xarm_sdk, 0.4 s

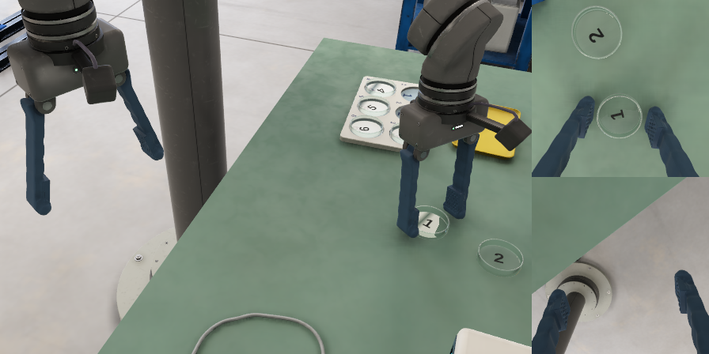R 522 -320 143, 0 0 -100, 20 -98 0, 124. L 675 60 25, 14 -1 -99, -7 -100 0, 62. Camera 1035 -404 535, -67 39 -64, 50 86 0
right.set_servo_cartesian([521.8, -320.1, 143.3, 180.0, 0.0, 11.4])
right.set_gripper_position(850)
left.set_servo_cartesian([675.5, 59.7, 24.9, 180.0, -7.8, -3.9])
left.set_gripper_position(423)

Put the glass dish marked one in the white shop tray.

right.set_servo_cartesian([521.9, -320.1, 143.2, 180.0, 0.0, 11.4])
left.set_servo_cartesian([676.1, 59.4, 21.0, 180.0, -7.9, -3.9])
left.set_gripper_position(348)
